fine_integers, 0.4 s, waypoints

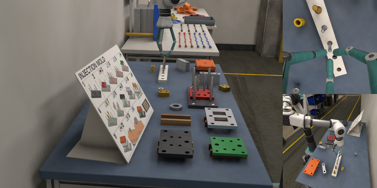R 603 -453 116, 0 1 -100, -61 79 1, 14, tips 0 -13 199, 12 7 200, -12 7 200. Base. Camera 672 1365 532, 2 -94 -33, -100 -3 1
60313,-45289,11594,10123,-29732,-156,1440,0,-1345,19927,1187,709,19992,-1181,657,19984,0,0,0

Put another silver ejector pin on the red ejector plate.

60331,-45150,7871,10128,-29759,12,1454,0,-1367,19928,1190,721,19987,-1185,669,19979,5,-11,2
